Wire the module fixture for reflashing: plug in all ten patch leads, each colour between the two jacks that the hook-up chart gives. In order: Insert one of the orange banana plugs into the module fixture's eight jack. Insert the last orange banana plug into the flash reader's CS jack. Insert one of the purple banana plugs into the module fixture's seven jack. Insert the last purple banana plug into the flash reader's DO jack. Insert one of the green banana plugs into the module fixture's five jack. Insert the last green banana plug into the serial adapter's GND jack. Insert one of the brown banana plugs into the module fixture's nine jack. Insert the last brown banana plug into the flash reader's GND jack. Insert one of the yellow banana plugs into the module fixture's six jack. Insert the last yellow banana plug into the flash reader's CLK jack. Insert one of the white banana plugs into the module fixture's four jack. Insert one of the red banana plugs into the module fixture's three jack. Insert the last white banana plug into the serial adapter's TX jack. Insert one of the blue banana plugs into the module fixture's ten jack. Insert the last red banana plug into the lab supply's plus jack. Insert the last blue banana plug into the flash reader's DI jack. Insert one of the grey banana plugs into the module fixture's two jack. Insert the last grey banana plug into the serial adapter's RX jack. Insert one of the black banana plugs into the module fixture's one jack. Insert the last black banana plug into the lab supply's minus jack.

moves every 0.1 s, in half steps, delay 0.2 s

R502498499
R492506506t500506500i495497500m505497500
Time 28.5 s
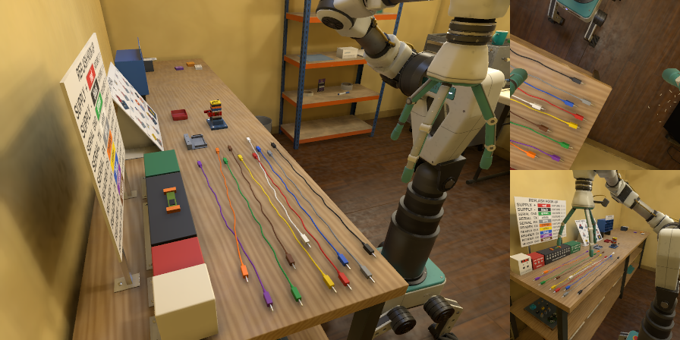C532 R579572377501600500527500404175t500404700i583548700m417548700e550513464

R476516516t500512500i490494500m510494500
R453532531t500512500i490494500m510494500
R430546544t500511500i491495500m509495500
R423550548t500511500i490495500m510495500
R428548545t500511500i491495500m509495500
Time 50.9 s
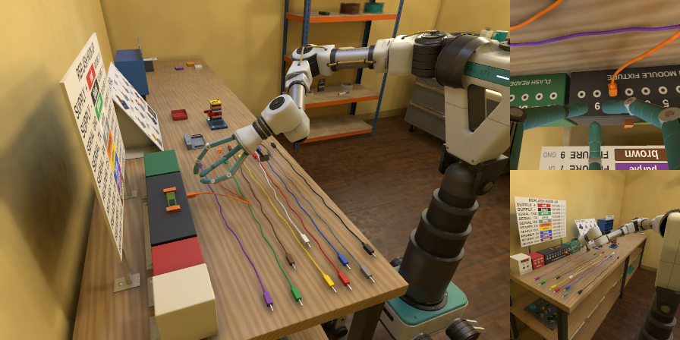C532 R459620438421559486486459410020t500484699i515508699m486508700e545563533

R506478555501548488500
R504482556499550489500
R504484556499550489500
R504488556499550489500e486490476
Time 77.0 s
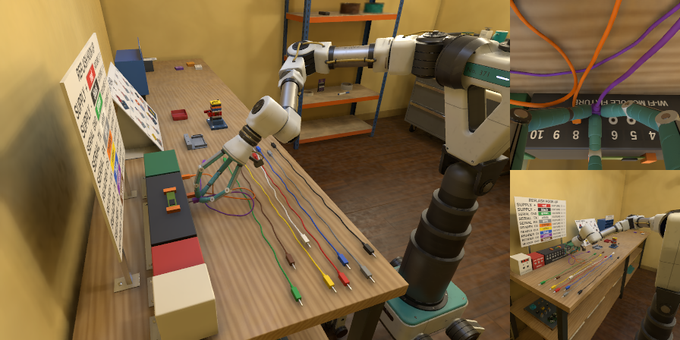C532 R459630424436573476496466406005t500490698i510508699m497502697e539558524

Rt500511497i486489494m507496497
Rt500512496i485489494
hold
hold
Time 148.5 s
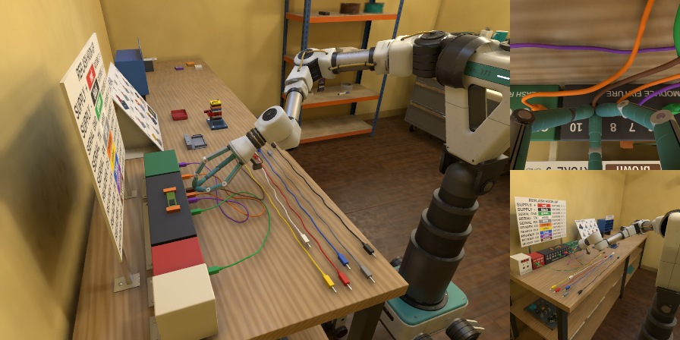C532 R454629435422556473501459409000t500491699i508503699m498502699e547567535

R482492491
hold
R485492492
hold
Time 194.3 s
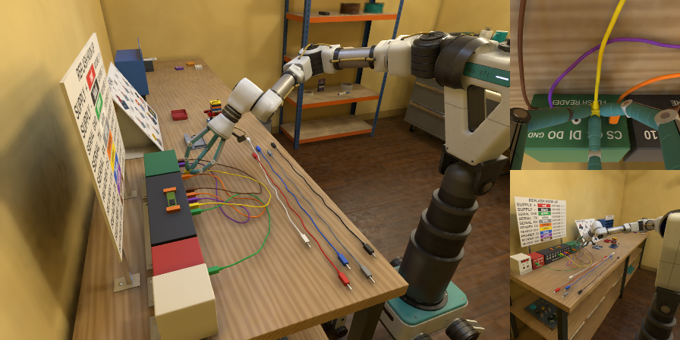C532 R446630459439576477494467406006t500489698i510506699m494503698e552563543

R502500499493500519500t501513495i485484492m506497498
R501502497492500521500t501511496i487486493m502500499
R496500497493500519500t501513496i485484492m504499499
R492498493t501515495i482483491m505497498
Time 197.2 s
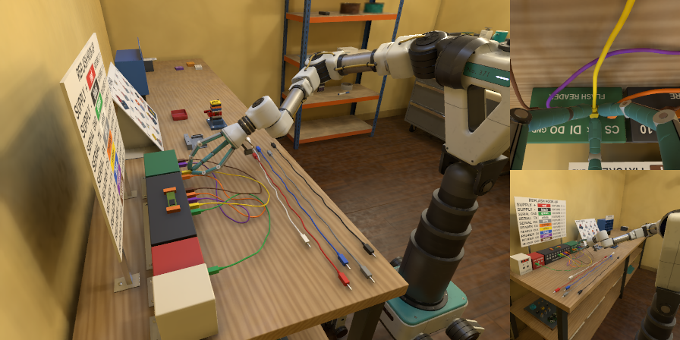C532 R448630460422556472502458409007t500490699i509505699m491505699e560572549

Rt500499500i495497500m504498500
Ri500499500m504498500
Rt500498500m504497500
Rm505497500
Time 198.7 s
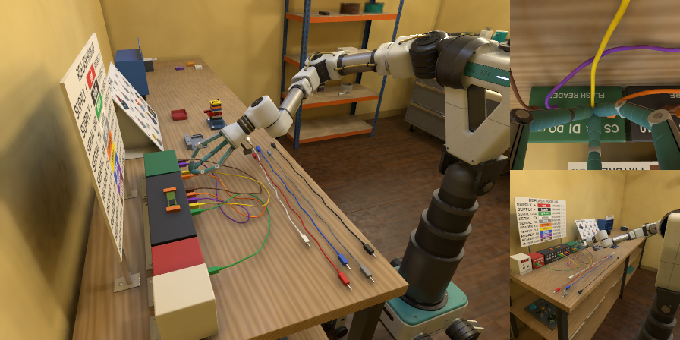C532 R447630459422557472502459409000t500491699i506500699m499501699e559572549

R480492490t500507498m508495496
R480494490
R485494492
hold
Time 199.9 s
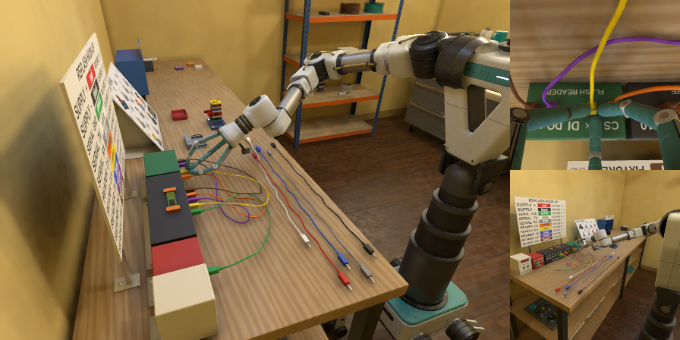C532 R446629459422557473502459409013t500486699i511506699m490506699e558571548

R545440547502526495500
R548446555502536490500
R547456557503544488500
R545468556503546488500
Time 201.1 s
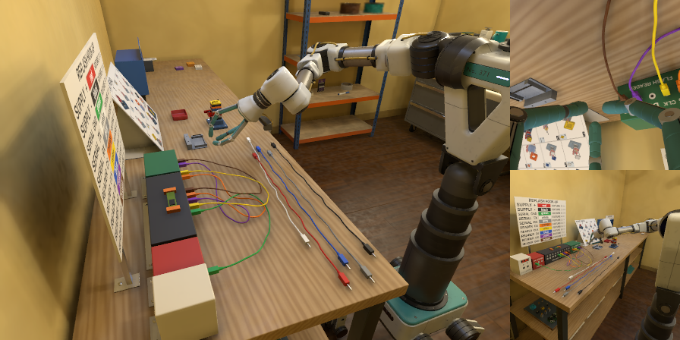C532 R464615487430569518445463425020t500483700i514509700m486508700e561564553

R536498562496548487500
R535498563494546487500
R537500564495546489500
R535502565493546490500
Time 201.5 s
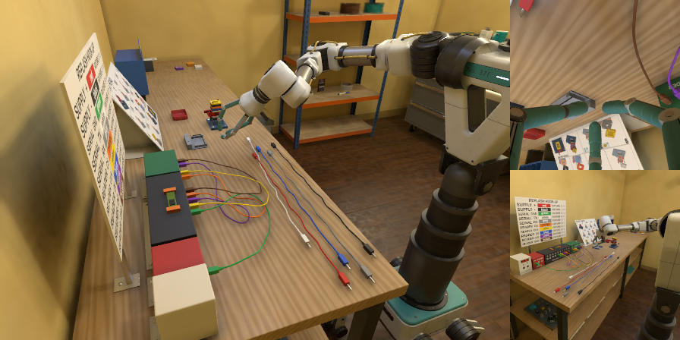C532 R471615498442574533425466443020t500483700i514509700m486508700e560563552

R535506565493548490500
R534508566491548491500
R533510564491548491500
R533514564489546492500
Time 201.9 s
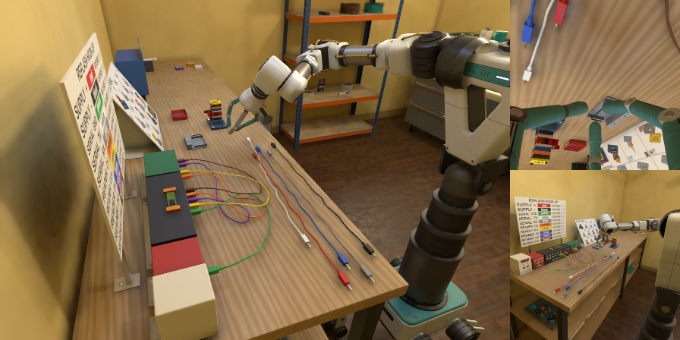C532 R477616509456579543411469466020t500483700i514509700m486508700e561562553

R533516564489546492500
R533520564488546494500
R534526566488546494500
R535542570491540495500
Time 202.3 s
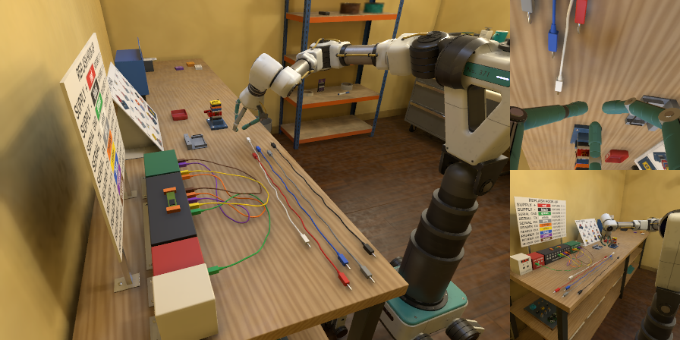C532 R483619520472583548404472492020t500483700i514509700m486508700e563561555

R536558571492532497500
R529562557495520498500e533490527
R522558536
R512538516
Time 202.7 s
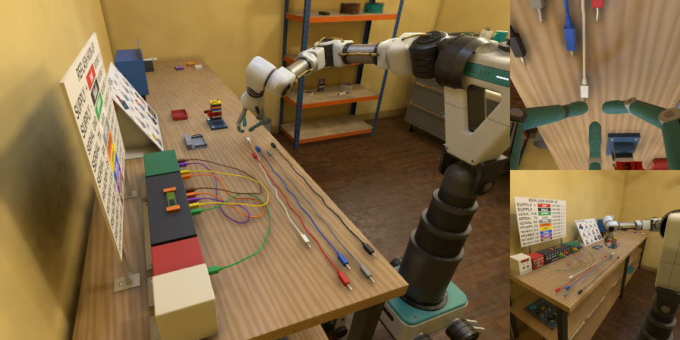C532 R489627531484586548404474514020t500483700i514509700m486508700e567561559

hold
hold
hold
hold
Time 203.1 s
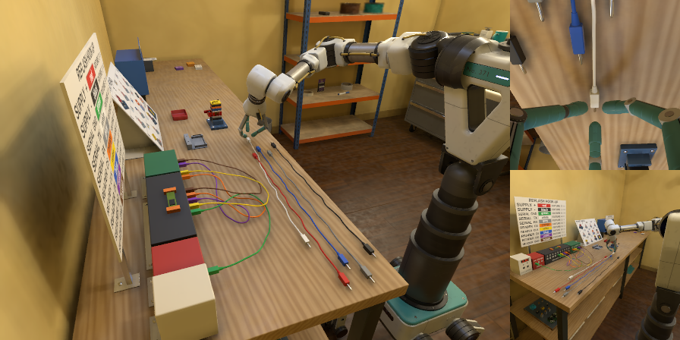C532 R491634535486587548405475517020t500483700i514509700m486508700e570560561

R504506498
R504514498502500499500
R503522496
R503524496
R503522496
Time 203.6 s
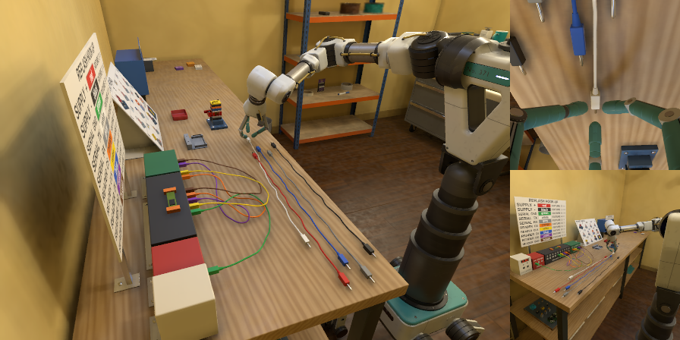C532 R491635535486587548405475517020t500483700i514509700m486508700e570560561

R504518498
hold
R502504499
hold
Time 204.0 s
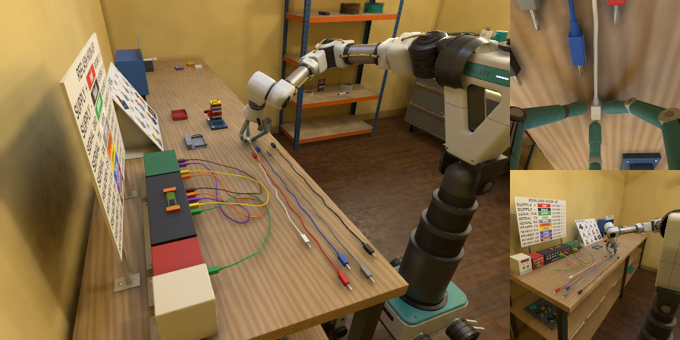C532 R491639535486586548405475517020t500483700i514509700m486508700e569562560

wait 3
Rt500505500i496497500m504497500
hold
Rt500505500i496497500m505497500
Rt500501499i498499499m502499499
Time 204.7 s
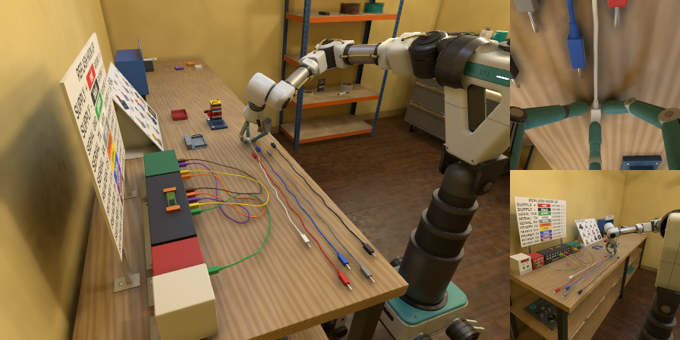C532 R491640535486587548405475517017t500485699i514508700m487508700e569562560

Rt500506498i492496497m508496497
Rt500507497i491495496m510495496
R502486495m508495497
R504466489i492494497
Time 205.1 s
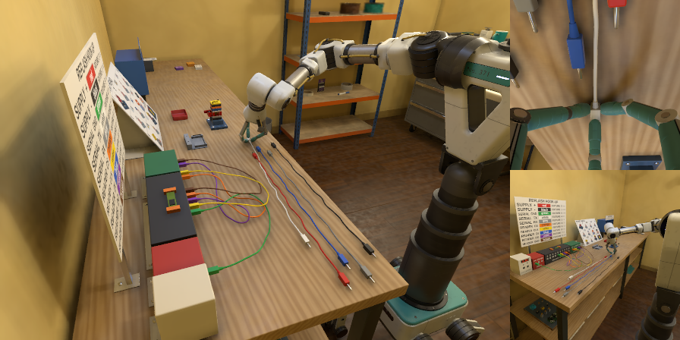C532 R491640535486586548405475517012t500488699i511507699m489506699e569562560

R502442468500494500500t500506498i492492496
R502420439501486502500t500507497i490490495m503499499
R503416412504476503500t500507498
R503424394505466502500i491489496
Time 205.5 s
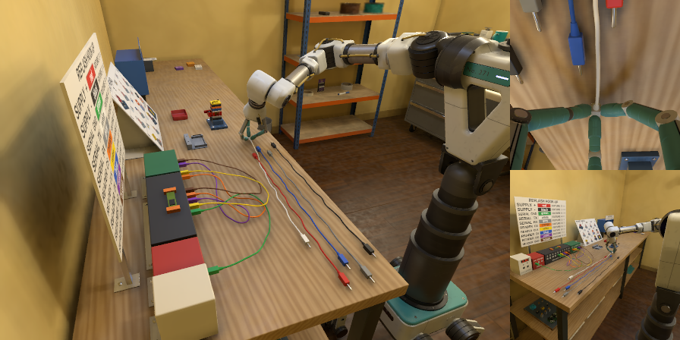C532 R491636533486587548404475516006t500489699i510508699m494503697e569561560

R504440387508458503500
R504452383508452503500
R503460381506450504500t500508497i491489495m502500500e467508469
R501466382506450504500e467508467
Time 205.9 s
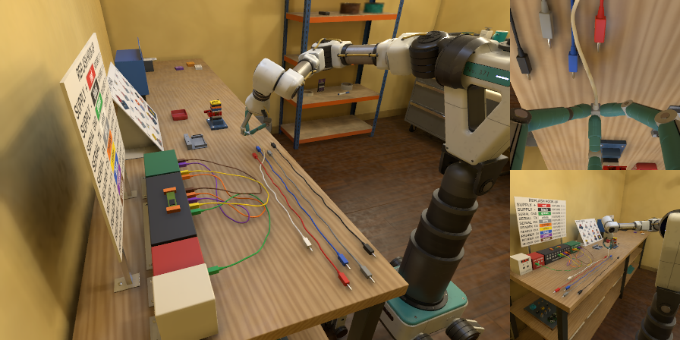C532 R491624518477585547403474500006t500489699i510507699m495503697e564562556

R501474382504450505500e465506464
R501478380505450506500i491488495m500501500
R499482381505450506500
R498484379505450506500
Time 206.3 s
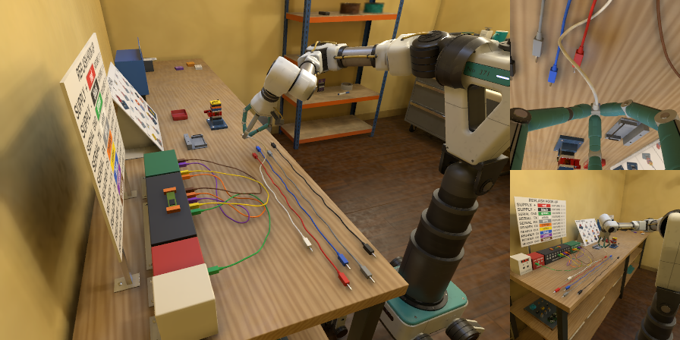C532 R489618499463583541408472472006t500489699i510507699m495503698e558563550

R496488380503450507500
R496492380503450507500
R496494380503450507500e473506462
R494496381502450508500e476506463
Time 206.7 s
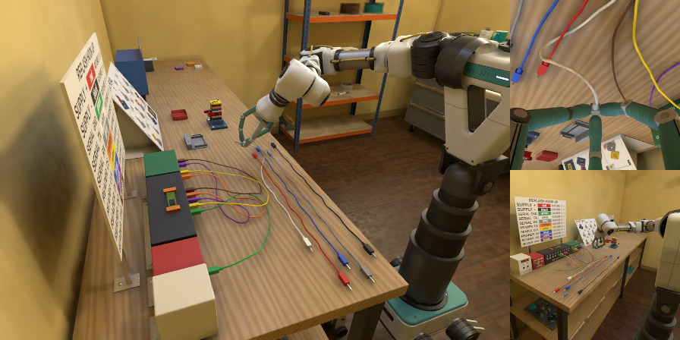C532 R488616479450581531420471447007t500489699i510506699m495504698e552566543

R492498382501448506500t501509497i490488495m499500501
R489502383501448506500
R487504384502448508500
R484508383500450509500
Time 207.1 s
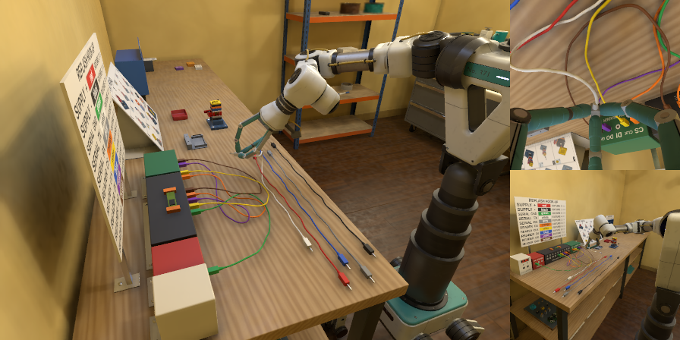C532 R486616459440578517439469427007t500489699i510506699m494504698e547567535

R483512384500450509500
R479514386499450507500e487508473
R474518386497450508500e488508470
R469524384497450508500t501510496i489487494m502498499e486510467
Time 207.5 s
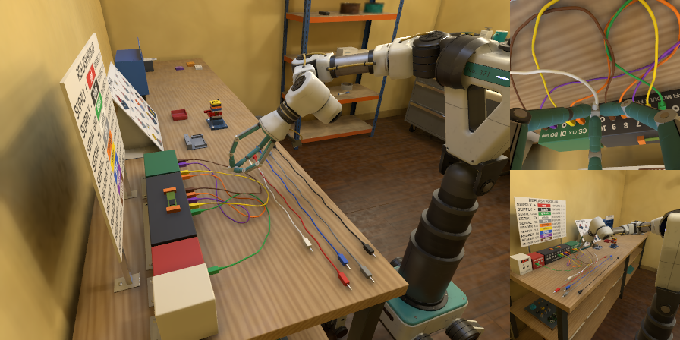C532 R482617439434576500463468413007t500489699i510506699m493504698e544570529

R461536386496458506500t501512496i487486493m503497499e485518454
R451546388498470505500t501513495i486485492m505497498
R448550405t501511496i487485492
R451548430499492503500t501511496i488485493m503498499
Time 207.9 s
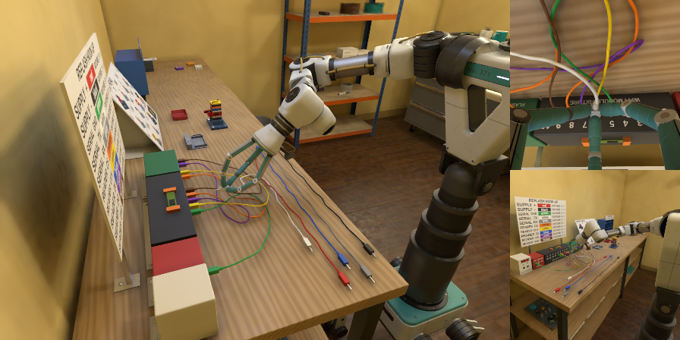C532 R477621420434573482488466407007t500489698i510506699m494503698e541572522

R464534457t501511496m502499499
R480520481
Rt501507498i492489496m499501501
Rt501507498
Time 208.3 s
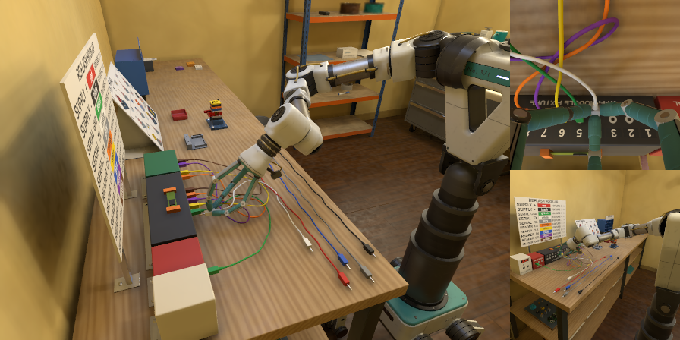C532 R469629407435572477496466406006t500489698i510506699m495503698e538576512

Rt501508497i491489495
Rt501509497i490489495
R502496499
R494498496499502503500
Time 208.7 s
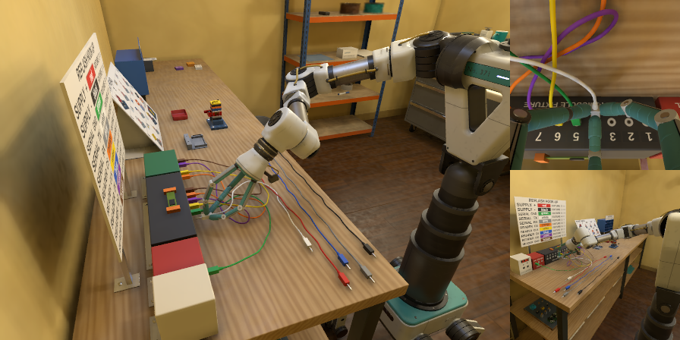C532 R468630406435572476496465406007t500489699i510506699m494504699e538576511

R488500493498504505500
R485500492
R488498493
R489496496
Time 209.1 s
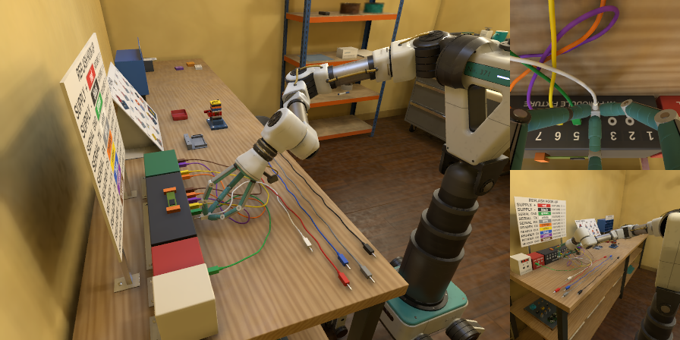C532 R467630405434571476496465406007t500489699i510506699m494504699e538577510

R491496495
hold
hold
Rt501511496i488488494m501499499
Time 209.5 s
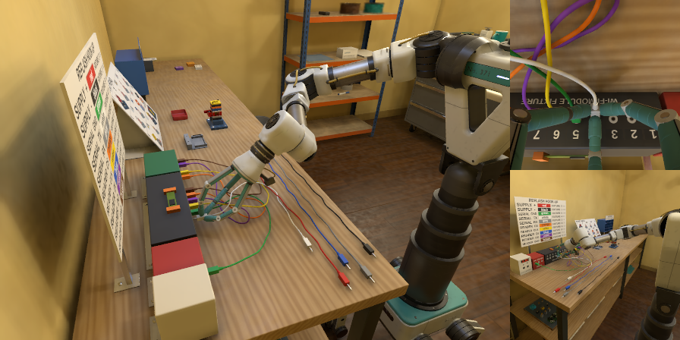C532 R465630405433570477495464407007t500489699i510506699m494504699e538577509

Rt501512496i487486493m503498499
Rt501512496i485485492m504497498
Rt501511496i487486493
R499498498499500503500t501518493i480481488m510494495
R499500498498500505500t501519492i479480487m511493495
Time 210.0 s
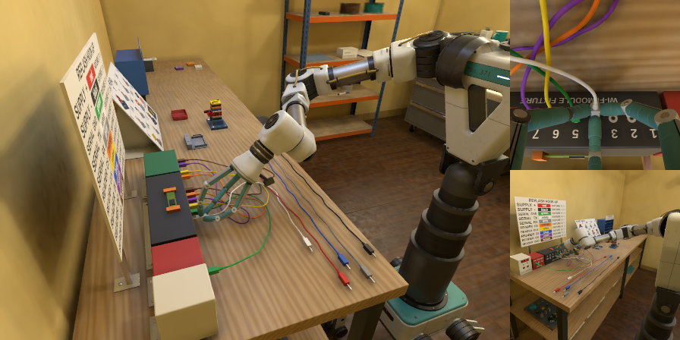C532 R464630404433570477495464407006t500489698i510506699m494503698e538577509

R497500499497500508500t501519493i478480488m510494496
R492500497t501518494i480480489
R489500496498500505500t501518494m509495497
R484500494t501518493m508495497
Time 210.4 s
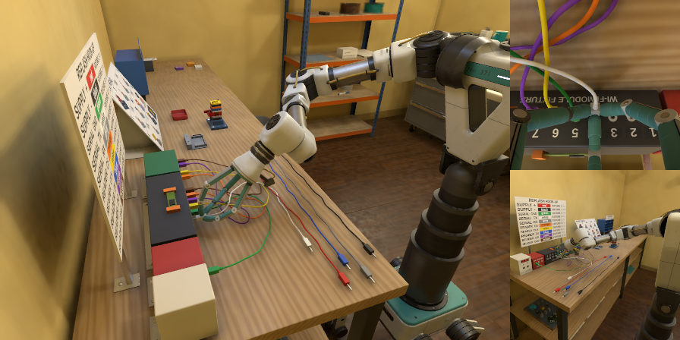C532 R464630404431569476496463407005t500490698i510506699m496502697e538578509

R488502494
R491500495t501518493i480480488m506497498
Rt501519492
Rt501519493m504498499
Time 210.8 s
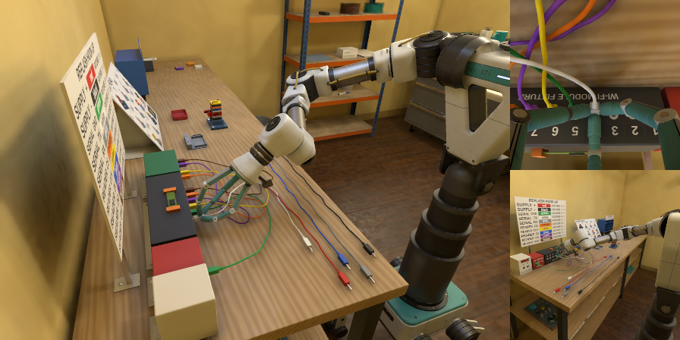C532 R463630404430567475497463407004t500489698i510505699m497501697e538579509

Rt501519493
Rt501519493
R495500498501500502500t501514495i484485492m502499500
R500502500498500505500t500505499i495495498m501500500
R510502502496500511500t500499500i501500500m499500500
R518504505494500516500t500499500i501500500m499501500e512516521
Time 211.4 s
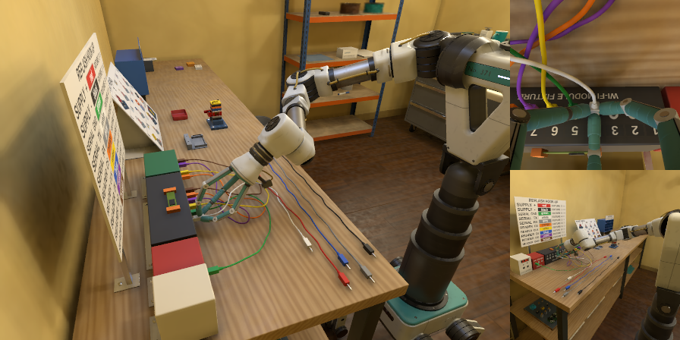C532 R462630404430567475497463407004t500489698i511504699m497501696e538579509

R528502507493500519500
R529500506495500518500
R527498505496500515500
hold
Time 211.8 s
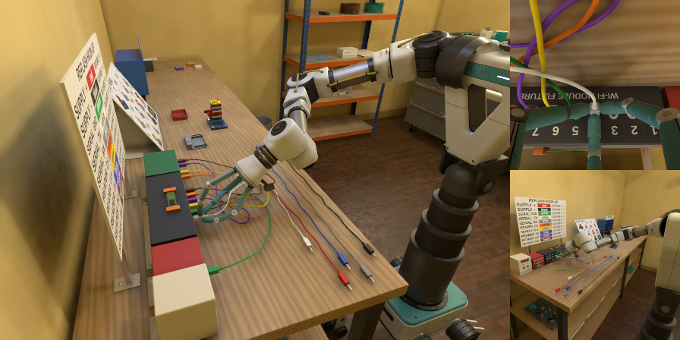C532 R464630404426561474499460408008t500486699i512506699m496502697e540581511

R510498502i500501500m495503501
Rt500500501m494504502
Rt500499501i500502501m494504502
Rm496503502
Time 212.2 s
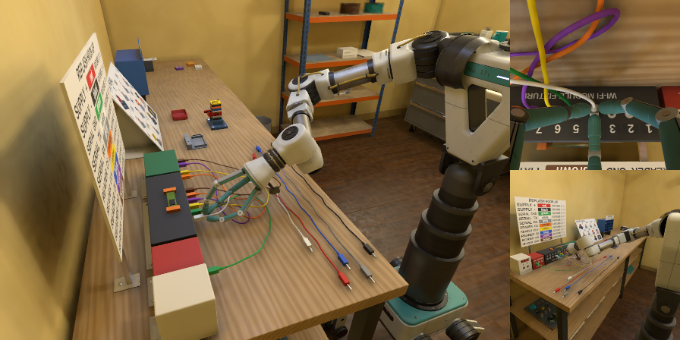C532 R466630405422556473502459409008t500487699i512505699m495502697e541583513

hold
Rt500505500i495498500m503498501
hold
Rt500505500i495497500m505497500
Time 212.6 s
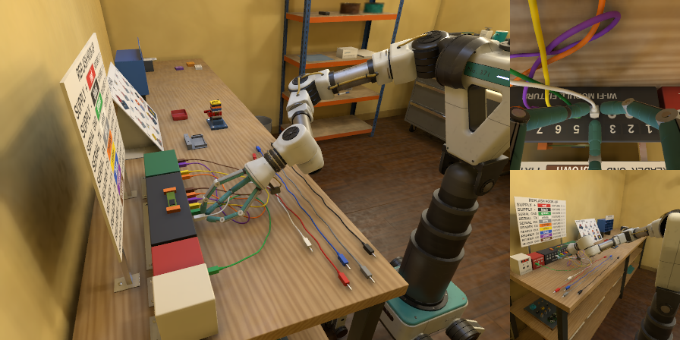C532 R466630405422556473502459409015t500486699i512507700m488507700e541583513

Rt500505500i495497500m505497500
Rt500501500i495497500m505497500
Rt500502499i497498499m502499499
Rt500508497i491494496m509495496
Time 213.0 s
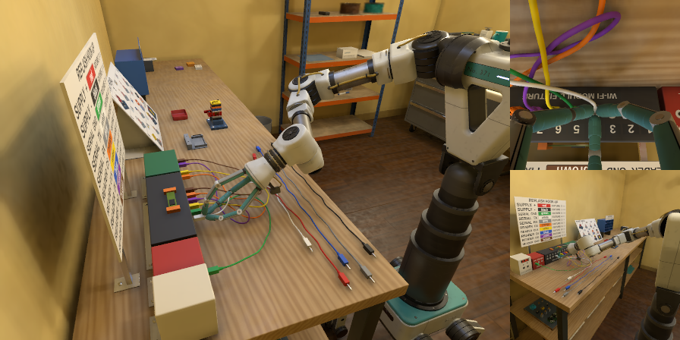C532 R467630405422556473502459409001t500492700i506504700m494503700e541583513

Rt500513495i486492493m514492493
Rt500514495i483490492m517491492
Rt500509497i489493495m511494495
R501498497t500506498i491495496m508496497
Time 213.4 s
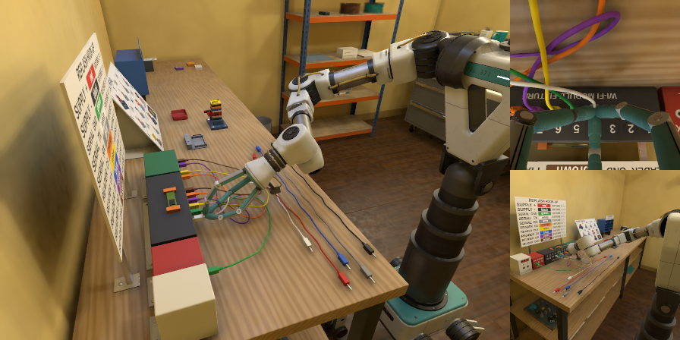C532 R467630405422556473502459409000t500494699i505503700m496502699e541583513

R498496496
R493496494
R488492494t500507498i490494496m509495496
R486492493t500509497i488493495m511494495
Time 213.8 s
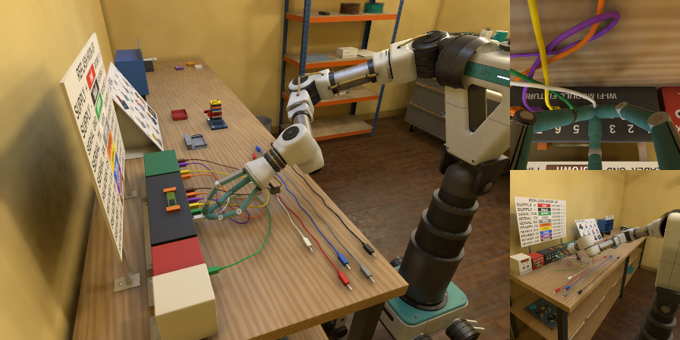C532 R466630405422556473502459409000t500494699i505503700m496502699e541583513

R483490493t500508497i489494495m510494496
R480492492t500508498i489495496m508495497
R479492492
R479494492
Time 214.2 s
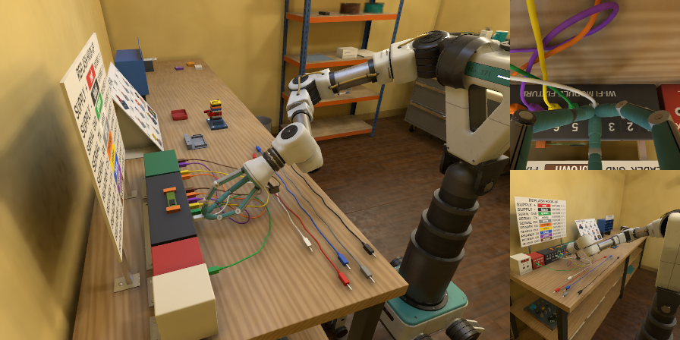C532 R466629405422557473502459409000t500493699i506502699m497502699e541583512

R482494491
R482492491
hold
hold
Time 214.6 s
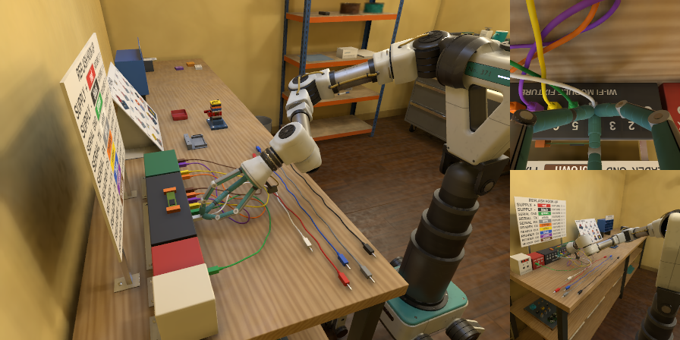C532 R465629404422557473501459409000t500493700i507502699m497501699e541583512

R491494495t500509497i489496496
R499496498t500505498i493499498m503499498
R504496500t500497499i501503499m495504499
R507494501t500492500i507506500m490507500
R513478509t500491501i508507501m491506501
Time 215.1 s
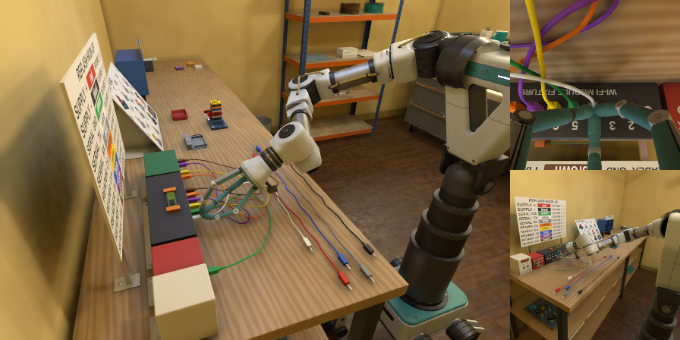C532 R465629404422557473501459409000t500492699i507501699m497501699e541583511

R524460522500502500500i506504501
R530444544501514497500e499474531
R536440562502526495500e499472525
R537448569502536490500e496478511
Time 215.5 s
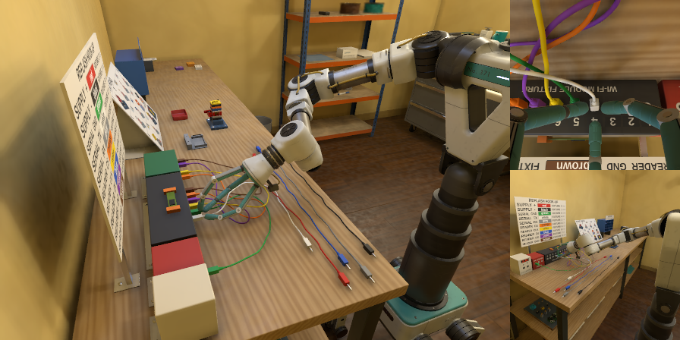C532 R466626405422556473502459409019t500484700i514508700m487508699e541582513

R535460570502544490500e495488498
R533470569501548488500
R527476567501550488500
R526480568501550488500
